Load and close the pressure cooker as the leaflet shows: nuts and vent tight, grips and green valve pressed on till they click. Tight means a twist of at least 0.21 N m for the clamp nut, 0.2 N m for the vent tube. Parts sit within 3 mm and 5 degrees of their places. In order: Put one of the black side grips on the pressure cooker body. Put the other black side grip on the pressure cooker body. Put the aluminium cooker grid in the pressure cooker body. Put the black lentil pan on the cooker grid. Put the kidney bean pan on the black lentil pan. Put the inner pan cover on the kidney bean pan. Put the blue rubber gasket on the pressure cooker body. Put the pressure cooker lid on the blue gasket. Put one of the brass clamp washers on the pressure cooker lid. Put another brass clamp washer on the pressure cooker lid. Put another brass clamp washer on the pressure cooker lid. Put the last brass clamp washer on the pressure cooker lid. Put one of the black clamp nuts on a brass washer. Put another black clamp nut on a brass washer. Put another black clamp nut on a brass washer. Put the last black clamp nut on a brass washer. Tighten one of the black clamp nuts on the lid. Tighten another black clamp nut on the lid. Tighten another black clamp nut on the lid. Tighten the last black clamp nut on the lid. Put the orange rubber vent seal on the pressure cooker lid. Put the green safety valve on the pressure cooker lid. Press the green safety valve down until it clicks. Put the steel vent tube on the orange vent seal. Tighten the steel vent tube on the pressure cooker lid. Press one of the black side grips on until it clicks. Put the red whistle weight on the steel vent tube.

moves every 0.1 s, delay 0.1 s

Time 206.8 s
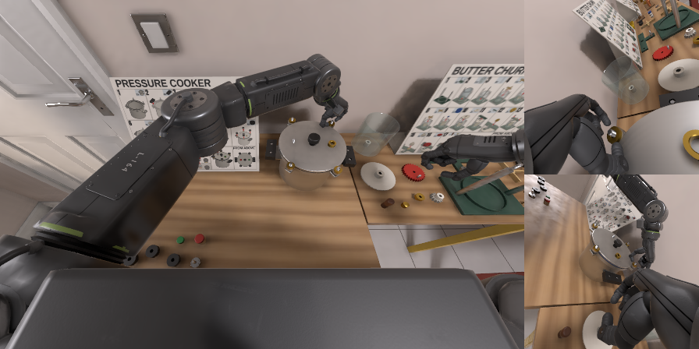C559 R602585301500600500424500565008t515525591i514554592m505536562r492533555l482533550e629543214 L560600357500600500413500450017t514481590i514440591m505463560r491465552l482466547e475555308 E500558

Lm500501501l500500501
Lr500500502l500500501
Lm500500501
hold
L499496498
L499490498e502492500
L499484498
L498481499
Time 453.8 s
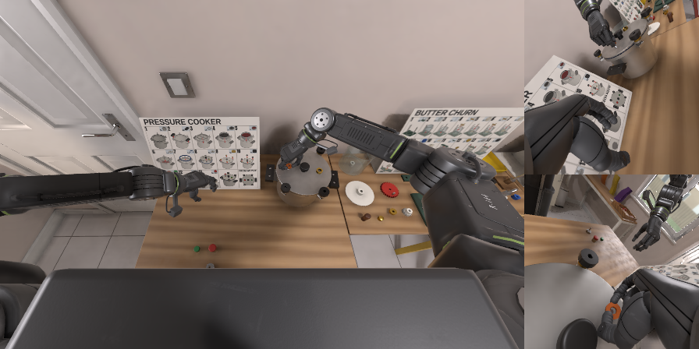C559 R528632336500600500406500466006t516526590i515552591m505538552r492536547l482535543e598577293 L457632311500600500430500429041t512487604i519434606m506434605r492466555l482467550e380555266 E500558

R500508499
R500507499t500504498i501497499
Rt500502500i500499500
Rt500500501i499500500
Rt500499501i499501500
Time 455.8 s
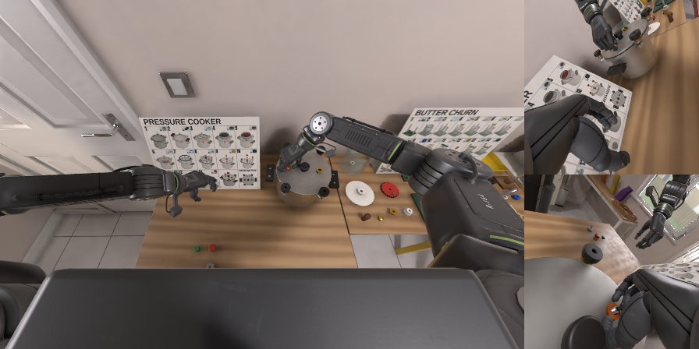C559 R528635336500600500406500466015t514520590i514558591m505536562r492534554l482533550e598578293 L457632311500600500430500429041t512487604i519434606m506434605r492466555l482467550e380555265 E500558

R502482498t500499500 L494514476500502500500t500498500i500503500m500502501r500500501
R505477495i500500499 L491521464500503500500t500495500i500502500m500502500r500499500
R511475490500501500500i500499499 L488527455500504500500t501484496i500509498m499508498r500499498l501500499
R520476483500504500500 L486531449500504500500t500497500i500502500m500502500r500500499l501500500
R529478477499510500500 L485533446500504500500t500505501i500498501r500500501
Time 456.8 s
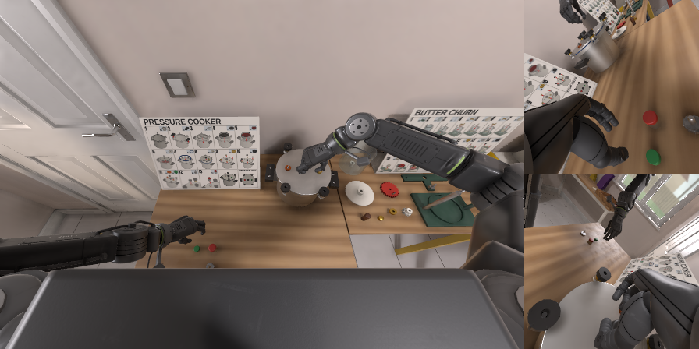C559 R545622324500600501401500490018t514518590i514561591m505537562r492534555l482533550e616570278 L448652280500600500424500435032t513483605i520439606m505438605r492466556l483467550e375560247 E500558

R536501472499523500500 L495517481
R535502473499523500500
R534503473500523500500
R534503473500524500500
R535504472500524500500
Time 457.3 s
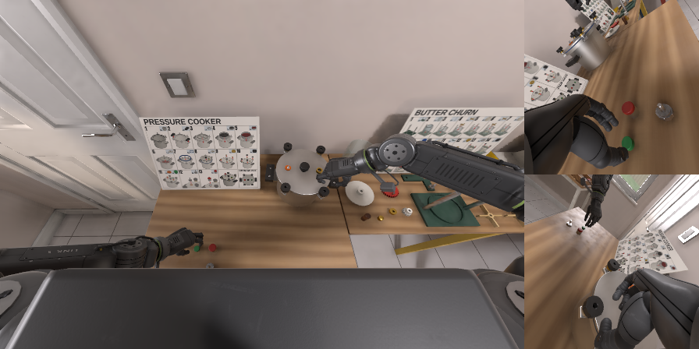C559 R559623313500600500403500522018t514518590i514561591m505537562r492534555l482533550e628563258 L446657274500600500423500436032t513483605i520439606m505438605r492466556l483467550e375562245 E500558

R536504471500524501500
R538506469499524500500
R541507467499523500500
R540508468499521500500
R537507471500517500500e499473460
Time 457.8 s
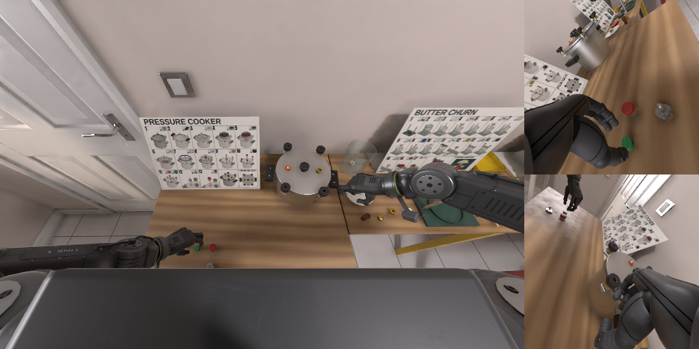C559 R574625301500600500415500553018t514518590i514561591m505537562r492534555l482533550e633551238 L446657274500600500423500436032t513483605i520439606m505438605r492466556l483467550e375562246 E500558

R528505477500512500500
R517503486
hold
hold
hold
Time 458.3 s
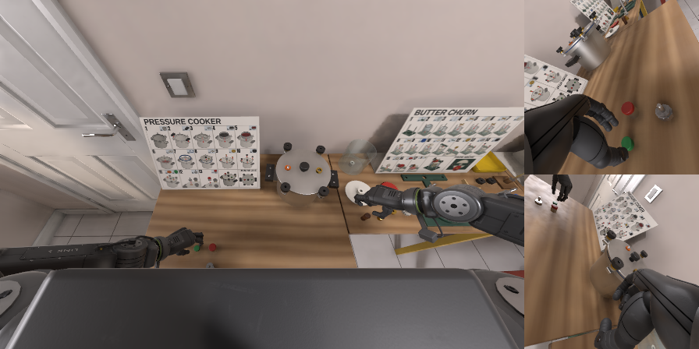C559 R582627295500600500423500564018t514518590i514561591m505537562r492534555l482533550e632544227 L446657274500600500423500436032t513483605i520439606m505438605r492466556l483467550e375562246 E500558

hold
hold
hold
L499500499
hold
hold
L499500499
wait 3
L500507500
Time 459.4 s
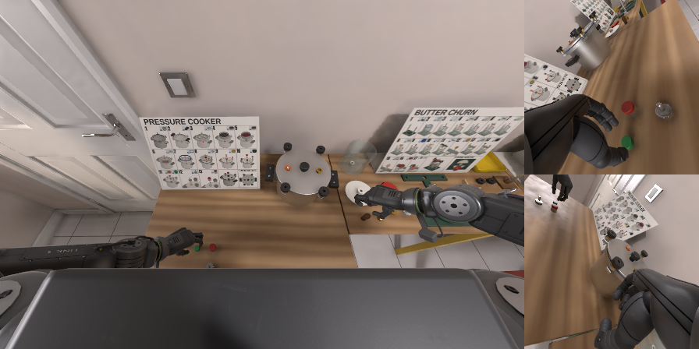C559 R583627295500600500423500564018t514518590i514561591m505537562r492534555l482533550e632544227 L446657274500600500423500436032t513483605i520439606m505438605r492466556l483467550e375562246 E500558

L500514500501499500500
L500520500
L500521500
L500518500
L499513499
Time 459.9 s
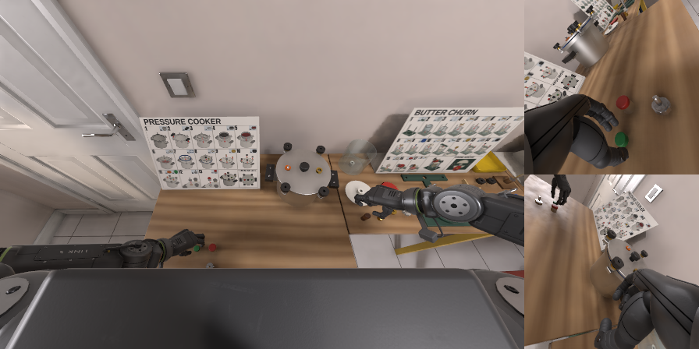C559 R583627295500600500423500564018t514518590i514561591m505537562r492534555l482533550e632544227 L446663274500600500424500435032t513483605i520439606m505438605r492466556l483467550e376565248 E500558

L500507499
hold
hold
Lt500496500i500505500m500503500
Lt500490500i500510500m500508500
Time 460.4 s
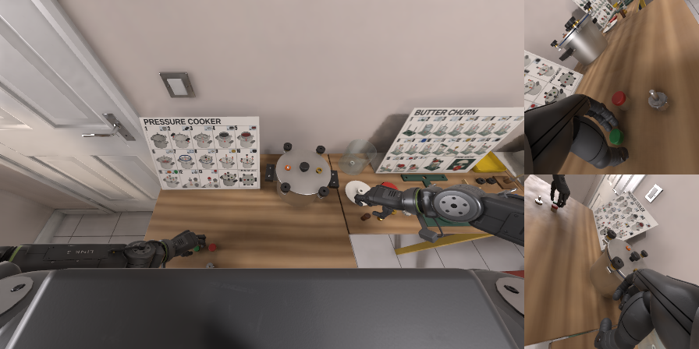C559 R583627295500600500423500564018t514518590i514561591m505537562r492534555l482533550e632544227 L446666275500600500424500435032t513483605i520439606m505438605r492466556l483467550e377568250 E500558

Lt500489500i500507500m500512500
Lt500495500i500507500m500505500
Lt500498500i500503500m500505500
Lt500494498i500505499m500502499r500500499
Lt501487496i499506498m499504498r500500497l500500498
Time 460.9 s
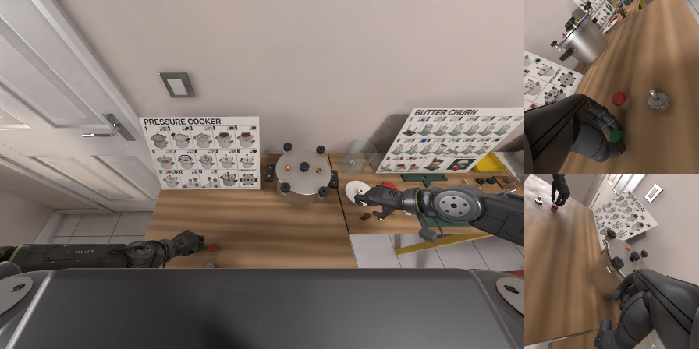C559 R583627295500600500423500564018t514518590i514561591m505537562r492534555l482533550e632544227 L446666275500600500424500435015t513475605i520448606m506447606r492466556l483467550e377568250 E500558

Lt502483494i499508497m499506497
Ll500500498
Li498510497m500508497r500500498l500500498
Lr500500498
Lr500500498l500500498
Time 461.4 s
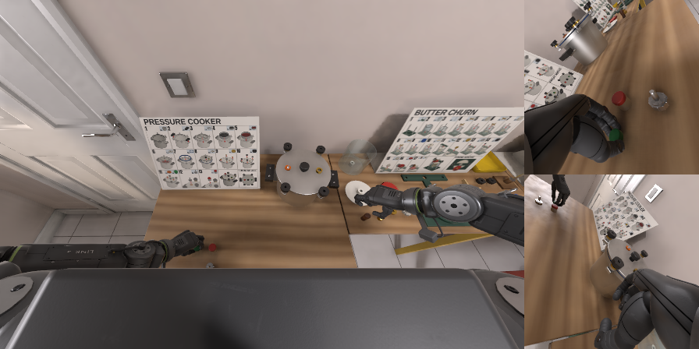C559 R583627295500600500423500564018t514518590i514561591m505537562r492534555l482533550e632544227 L446666275500600500424500435012t513473604i520448606m505448605r492466552l482467547e377568250 E500558

hold
Lm500507497r500500498l500499498
hold
L500495500
L502486502r500499498l500499498
L506478507
L512473515
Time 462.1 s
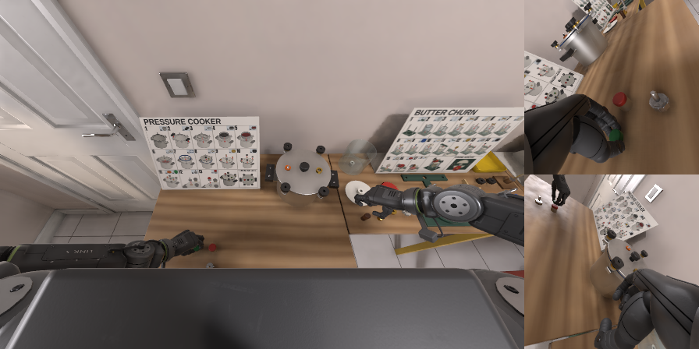C559 R583627295500600500423500564018t514518590i514561591m505537562r492534555l482533550e632544227 L446665275500600500424500435012t513473604i520449606m505448605r492466549l482465544e377567250 E500558

L522473525
L533474536r499499499
L543476542
L550477544
L555476542
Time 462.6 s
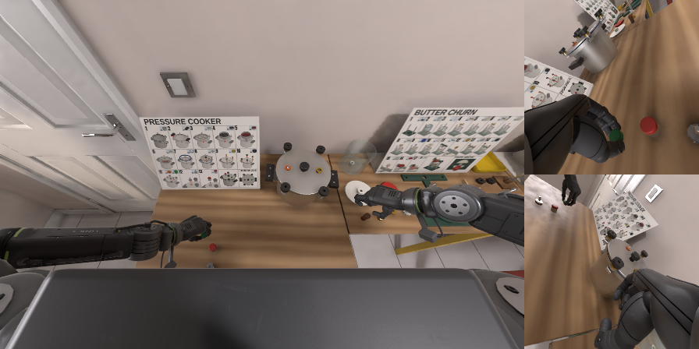C559 R583627295500600500423500564018t514518590i514561591m505537562r492534555l482533550e632544227 L455655285500600500424500435012t513473604i520449606m505448605r491465547l482465543e378566257 E500558

L557474539
L558470534
L558466530
L558462527
L558460525e544490552
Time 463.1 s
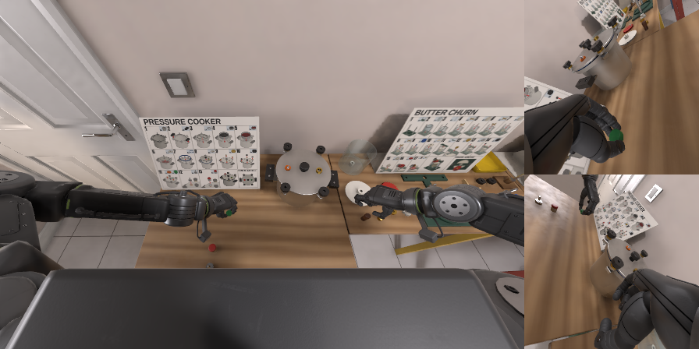C559 R583627294500600500423500564018t514518590i514561591m505537562r492534555l482533550e632544227 L477644300500600500424500435012t513473604i520449606m505448605r491465547l482465542e391570280 E500558

L557459524e548484550
L557459523
L558461523
L559462524
L561467525
